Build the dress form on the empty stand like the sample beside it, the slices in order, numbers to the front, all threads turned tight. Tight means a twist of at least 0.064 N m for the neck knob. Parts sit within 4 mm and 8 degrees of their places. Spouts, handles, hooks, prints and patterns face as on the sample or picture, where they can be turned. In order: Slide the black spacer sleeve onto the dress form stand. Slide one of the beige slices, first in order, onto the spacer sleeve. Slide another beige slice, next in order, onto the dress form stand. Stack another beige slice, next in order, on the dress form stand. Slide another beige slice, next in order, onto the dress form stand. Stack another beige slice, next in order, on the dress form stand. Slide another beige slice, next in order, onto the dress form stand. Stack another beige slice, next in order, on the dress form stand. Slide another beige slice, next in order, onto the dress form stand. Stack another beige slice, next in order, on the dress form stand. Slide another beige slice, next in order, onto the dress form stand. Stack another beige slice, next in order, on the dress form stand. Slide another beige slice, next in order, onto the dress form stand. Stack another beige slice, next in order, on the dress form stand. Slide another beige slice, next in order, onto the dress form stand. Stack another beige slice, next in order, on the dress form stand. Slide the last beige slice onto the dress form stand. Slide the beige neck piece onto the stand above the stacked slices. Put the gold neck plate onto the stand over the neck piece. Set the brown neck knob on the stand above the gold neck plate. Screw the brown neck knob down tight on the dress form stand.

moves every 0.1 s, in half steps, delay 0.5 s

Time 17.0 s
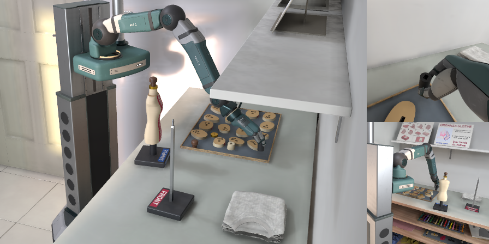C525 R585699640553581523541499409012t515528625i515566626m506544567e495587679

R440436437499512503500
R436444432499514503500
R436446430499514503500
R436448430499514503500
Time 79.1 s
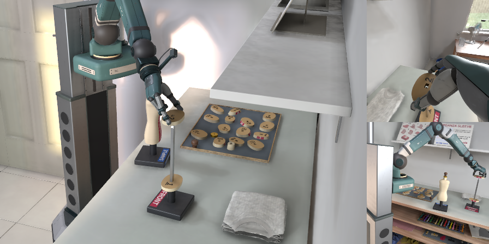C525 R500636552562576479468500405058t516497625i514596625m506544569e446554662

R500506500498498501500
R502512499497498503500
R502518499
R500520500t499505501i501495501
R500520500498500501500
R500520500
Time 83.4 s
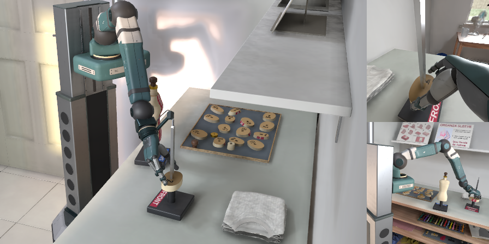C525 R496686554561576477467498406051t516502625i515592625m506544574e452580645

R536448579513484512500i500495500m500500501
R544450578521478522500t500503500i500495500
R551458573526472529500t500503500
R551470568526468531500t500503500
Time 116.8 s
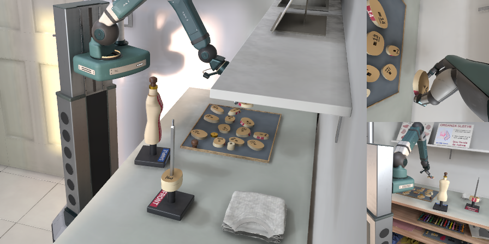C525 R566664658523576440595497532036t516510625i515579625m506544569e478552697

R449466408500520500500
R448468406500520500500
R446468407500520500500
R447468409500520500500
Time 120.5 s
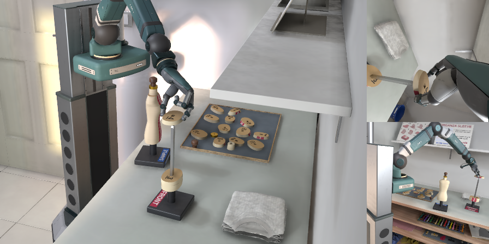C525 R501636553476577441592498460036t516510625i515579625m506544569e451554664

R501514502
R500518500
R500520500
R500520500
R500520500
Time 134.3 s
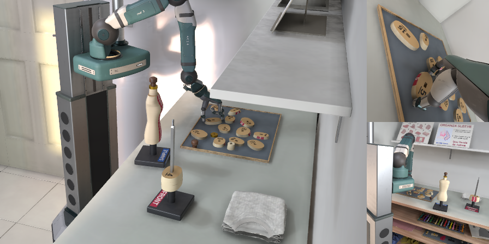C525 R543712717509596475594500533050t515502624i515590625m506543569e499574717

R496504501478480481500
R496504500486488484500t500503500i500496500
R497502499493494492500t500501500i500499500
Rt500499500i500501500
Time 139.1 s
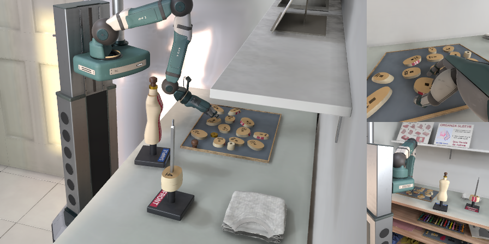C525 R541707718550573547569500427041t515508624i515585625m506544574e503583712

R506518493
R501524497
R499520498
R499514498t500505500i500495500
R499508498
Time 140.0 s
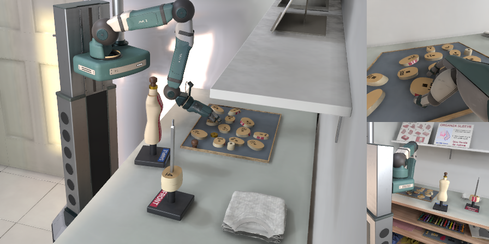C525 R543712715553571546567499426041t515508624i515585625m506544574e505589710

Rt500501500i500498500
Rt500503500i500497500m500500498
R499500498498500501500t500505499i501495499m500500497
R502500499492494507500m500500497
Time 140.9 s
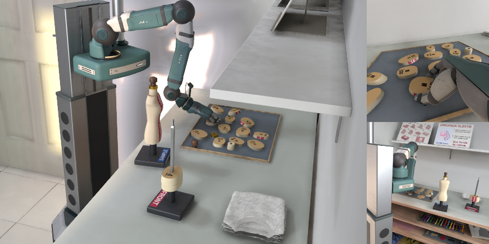C525 R544713715551573546568499427033t516513624i515577625m506544571e505589710

R506496504463458522500
R506498504464454518500
R505498507464452513500
R503498507464452511500
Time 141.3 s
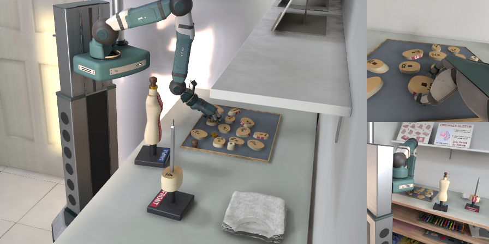C525 R544713716532586539578498438032t517513624i516577625m506544570e502582711

R502498506464452507500
R500500506465450502500t499504500m500500499
R498500507466450500500
R498500507465452498500
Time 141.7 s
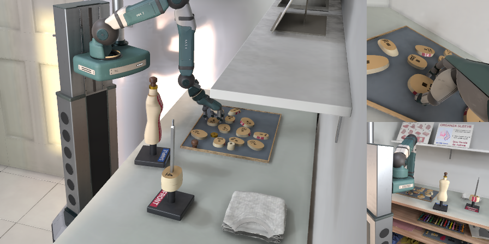C525 R544712716509598520594498466032t516513624i516577625m506544570e499575712

R498502507466452494500
R496502506464452490500
R494504507463454486500
R494504507463456482500
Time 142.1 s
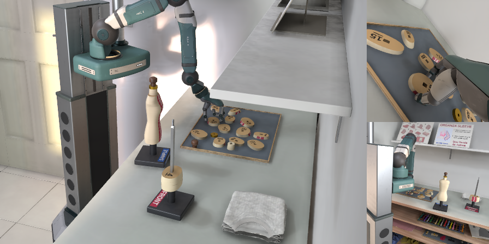C525 R544712716502600492600498507032t516513624i516577625m506544569e498573715

R493504505462458478500
R493506503463462475500
R493506503466468472500
R493506503469474473500
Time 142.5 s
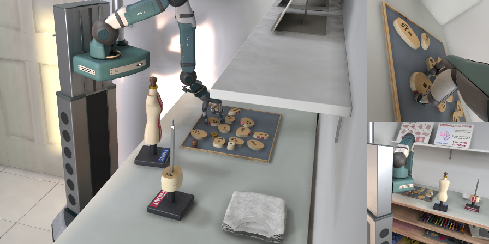C525 R544712716513595471593499538032t515513624i516577625m506544569e499574717

R494506502475480477500
R498504501483488483500
R500500500496498495500
R502496499507504506500
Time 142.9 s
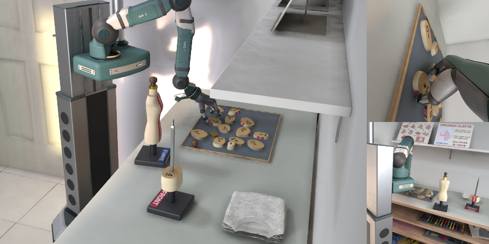C525 R544712717539580454577499564032t515513624i515577625m506544569e501579719

R501494497513510512500
R501492497514512514500
R504492499513510512500
R502492499510508509500
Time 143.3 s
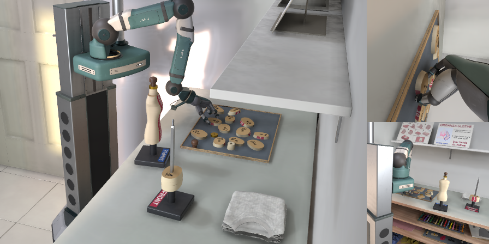C525 R544713717556565449568499573032t515513624i515577625m506544569e505587721

R502486499
R500480500
R500478500t502504500i500496500
R498482501
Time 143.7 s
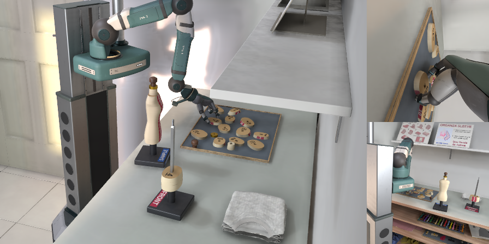C525 R544712717546575452574499568032t515513624i516577625m506544569e502582720

R500488500
hold
hold
hold
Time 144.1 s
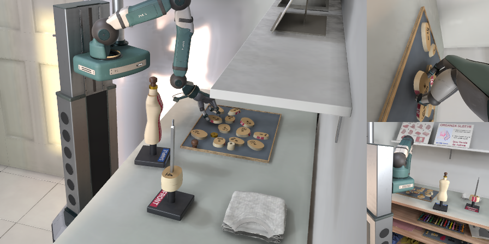C525 R544709717543577453575499566032t515513624i516577625m506544569e501578720

R499486498t499504500
R498468494500502500500
R496448482500504500500
R493434469500508500500
R487428447500514500500
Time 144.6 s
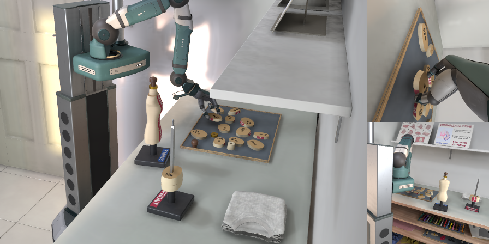C525 R544707717543577453575499566032t517513624i515577625m506544569e500576720

R484430427500518500500
R481436415500520500500
R478444408500522500500
R478450401498524501500
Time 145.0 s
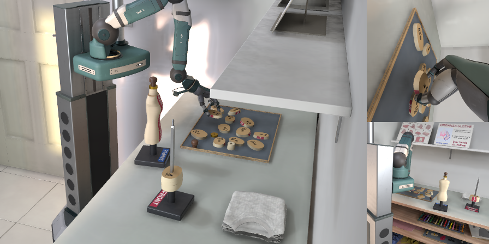C525 R543700715543577452576499565032t516513624i515577625m506544569e496570719

R477454398498526501500
R476456396500526500500
R477458398500526500500
R477458398498524501500
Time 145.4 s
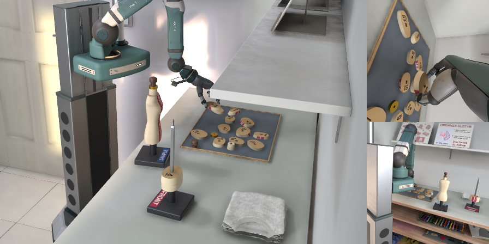C525 R539684699536577447584498554032t516513624i515577625m506544569e483553709

R476456396498524501500
R474456396498524501500
R474456396498524501500
R476456396498524501500
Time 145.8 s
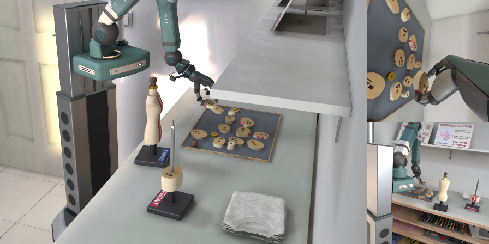C525 R534674678525577442593498538032t516513624i515577625m506544569e472546701

R474456396500522500500
R475456398498522501500
R475458398498520501500
R474456396498520501500
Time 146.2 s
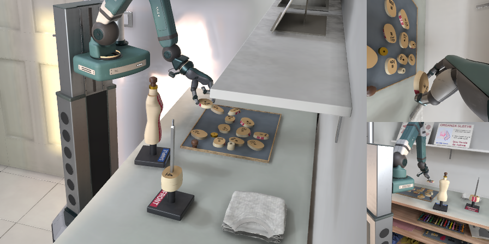C525 R529666660516577438597499523032t516513624i515577625m506544569e464542698

R475456398500520500500
R473456399500520500500
R473458399498518501500
R475458398498516501500
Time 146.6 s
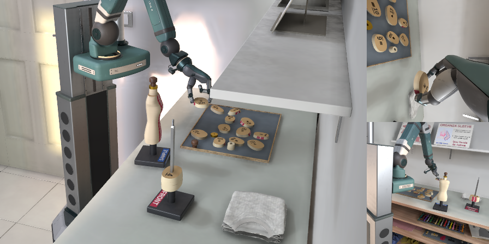C525 R524657639505577436600499507032t516513624i515577625m506544569e456539694

R475458398498516501500
R473456399500516500500
R473456399500516500500
R473460399498514501500
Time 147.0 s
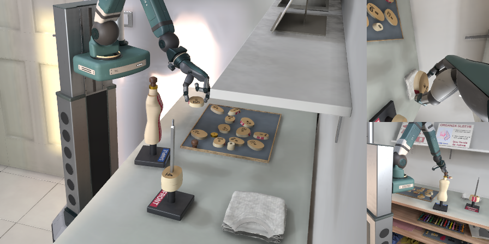C525 R518646615494577436600499491032t516513624i515577625m506544569e450539689

R472464397498514501500
R472470397497514499500
R473476399497514499500
R477484410500512500500
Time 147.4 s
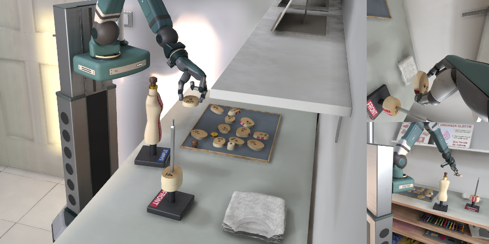C525 R514639596487577437598500480032t516513624i515577625m506544569e449540685

R480492424500508500500
R486498445498506501500
R489500466
R494500483
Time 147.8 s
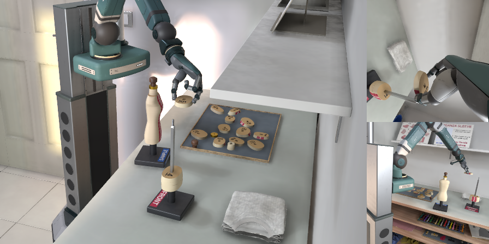C525 R508631574481576438595500470032t516513624i515577625m506544569e449544677

hold
hold
hold
R495498493499502498500
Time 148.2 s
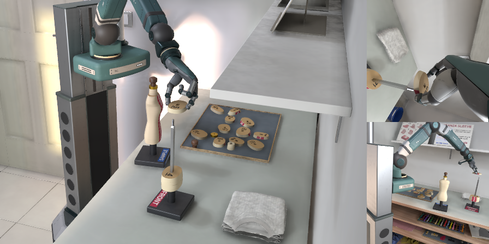C525 R503629557476577440593500463032t516513624i515577625m506544569e450551668

R489500487499504498500
R489506487
R492512490502502499500
R496520495
R499526498
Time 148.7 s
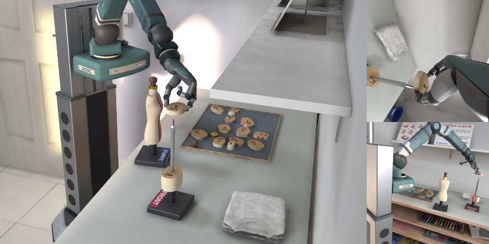C525 R503629556476576440593500463032t516513624i515577625m506544569e450551667

R500524500500500500500
R501518502
R501514502
R500512500
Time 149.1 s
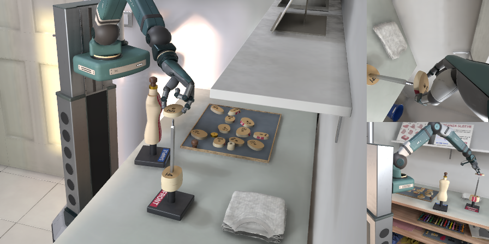C525 R501630553475576440592499461032t516513624i515577625m506544569e450552666

hold
hold
hold
R501506502
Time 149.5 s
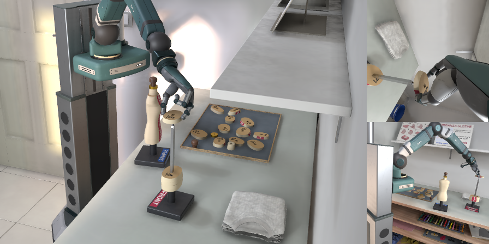C525 R501635553475577441592499461032t516513624i515577625m506544569e451554664

R501514502
R500518500
R500518500
R500520500
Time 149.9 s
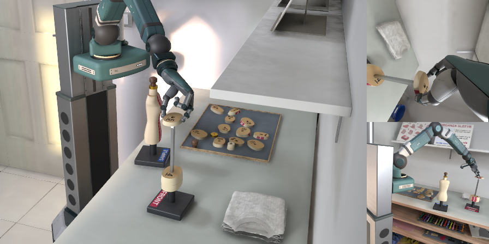C525 R501636553475577441592499461032t516513624i515577625m506544569e451554663

R500520500
R500522500
R500528500
R500538500
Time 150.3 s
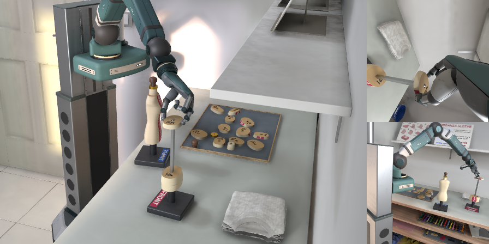C525 R501640553475577441592499461032t516513624i515577625m506544569e451556663

R500548500
R500560500
R500568500
R500572500
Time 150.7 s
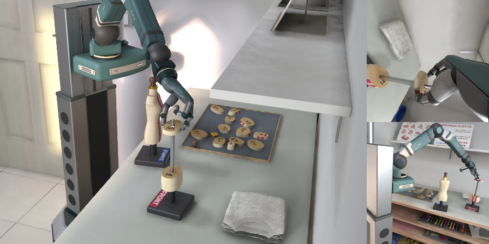C525 R501644553475577441592499461032t516513624i515577625m506544569e452557661

R500572500
R500570500
R500566500
R500556500
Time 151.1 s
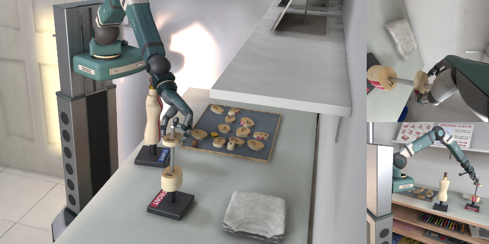C525 R501657553475577441592499461032t516513624i515577625m506544569e454563657

R500544500
R500532500
R500522500
R502514499
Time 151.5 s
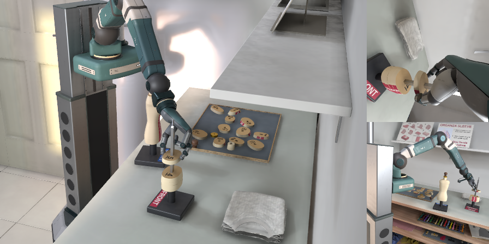C525 R501672553475577441592499461032t516513624i515577625m506544569e457571652

R502510499t500503500i500497500
R500506500t500501500i500499500
Rt500499500i500501500
Rt500497500i500503500
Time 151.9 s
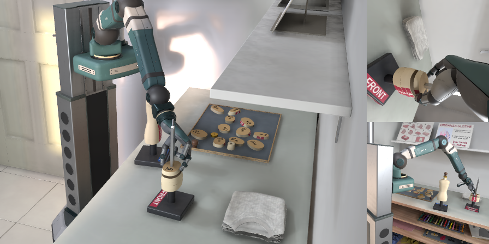C525 R501679553475577441592499461032t516513624i515577625m506544569e458575650

Rt500495500i500505500
Rt500494500i500508500m500500503
Rt500497500i500506500m500500504
Rm500500504
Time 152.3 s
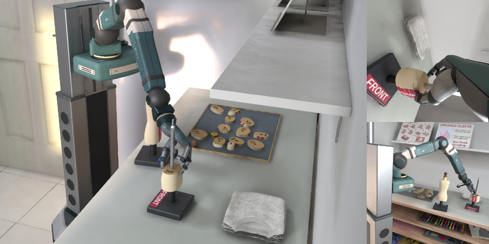C525 R501681553475577441592499461033t516513624i515578625m506544569e458577649

Rm500500503
Rt499500500
hold
hold
R503490509t500502500i500498500
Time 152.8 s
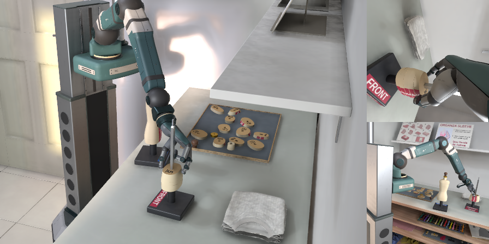C525 R501681553475577441592499461042t516507624i515586626m506544571e458577649

R508478521500498500500t500504500i500496500m500500498
R517472539500496500500t500502500i500499500m500500501
R527472554500492500500t500504500i500496500m500500498
R541476566502490499500t500501500i500498500m500500501
R552480572506490498500t500503500i500496500m500500498
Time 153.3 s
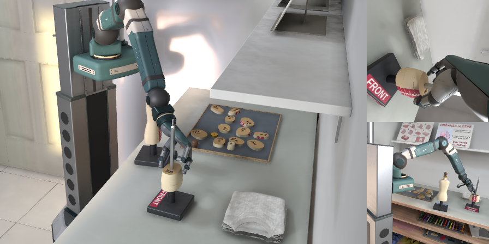C525 R501680554475577441592499461042t515507624i515586626m506544574e458576650

R555486573509492497500t500499500i500501500m500500501
R556496575511494496500i500502500m500500501
R552508581516496496500
R545518588518498496500
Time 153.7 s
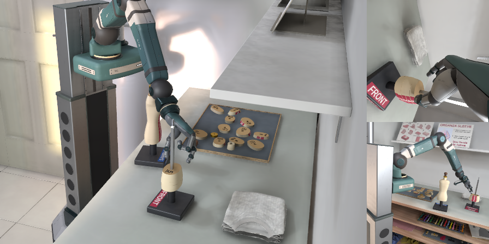C525 R506675563478577440594499465037t515511624i515582626m506544573e459570654

R540524592519500493500
R537528593519502495500
R535530594521502494500
R532530593521504492500
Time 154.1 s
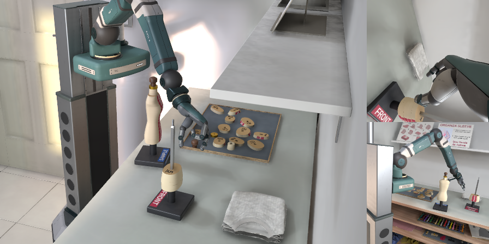C525 R517673579484581444595499470037t515511624i515583626m506544574e463564661

R533530594521504492500
R533530594521504492500
R533530594519504495500
R533528594519502493500
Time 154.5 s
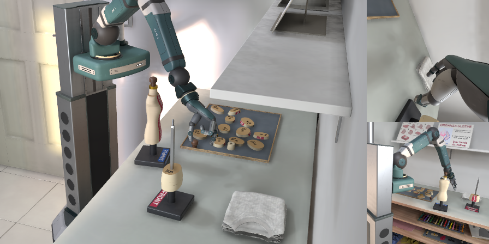C525 R526680601487590458595499470038t515510624i515583626m506544574e468561668

R534528596517502494500
R534528596515498494500
R534528596509492497500
R533528599506488498500
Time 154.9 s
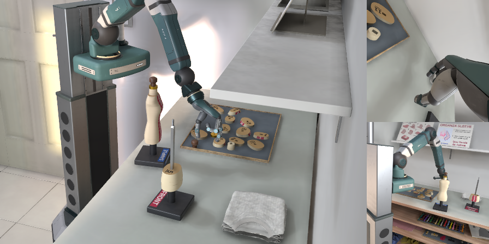C525 R533686621491595471594499466038t515510624i515583626m506544574e474561674

R532534597504484499500
R531540589502484499500
R525544572502486499500
R518544553500488500500
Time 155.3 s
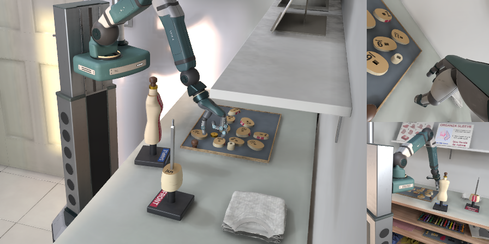C525 R539692639494598480594499466038t515510624i515583626m506544574e478562678

R510538533
R506528515
R502516506
R501506504500500500500
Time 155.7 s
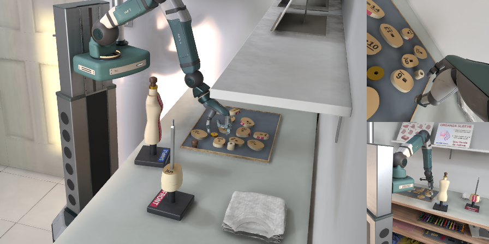C525 R545700658497598482597499477038t515510624i515583626m506544574e486566685

hold
hold
R500510500
R500522500
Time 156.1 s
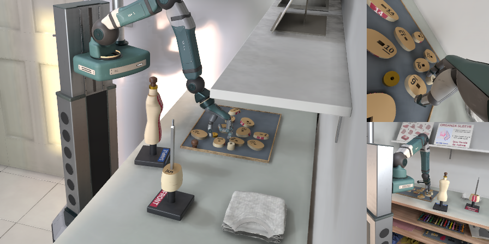C525 R547707664498598482598499481038t515510624i515583626m506544574e491572687

R500526500
R500520500t500505500i500495500
R498510501
Rt500505500i500495500
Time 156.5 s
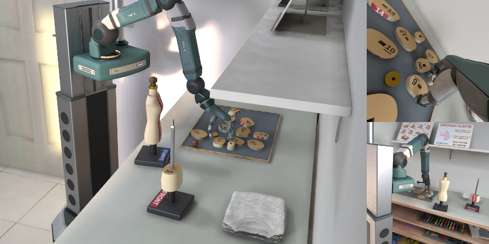C525 R547707664498598482598499481038t515510624i515583626m506544574e492572688

Rt500504500i500495500
R500500500t500504500i500495500
Rt500499500i500499500
Rt501503499i501496499m500500499
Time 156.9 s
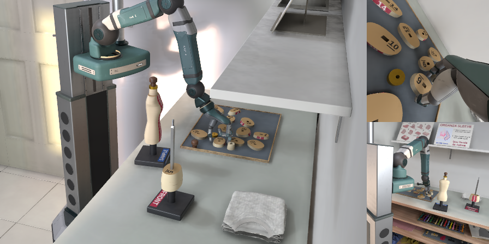C525 R547712664498598482598499481035t515512624i515581626m506544574e493576687

Rm500500497
R497500499t500505500
R490500497502504499500t500505500i500497500m500500497
R484498497507512497500m500500497
R483500496518526496500i500496500
R486500492525538493500
R491500493530546489500
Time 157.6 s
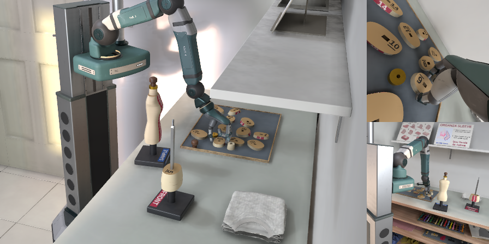C525 R547712664498598482598499481029t515515624i516576625m506544573e494577687

R493500494532550484500
R493500494531550480500
R493502494530550476500
R493502494528548472500
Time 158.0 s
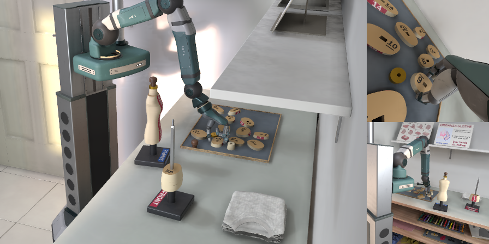C525 R545712664499600491595499468029t515516624i515576625m506544569e492576685

R492502496527546469500
R493502498525544465500
R491504499525542463500
R491504499521536460500
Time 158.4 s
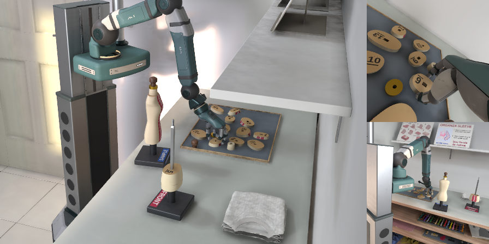C525 R544712663512598512577498436029t515516624i515576626m506544569e492577683

R491506499518530461500
R493506498512520470500
R496504500509514478500t501502500i500497500
R498502501504508488500t500501500i500499500
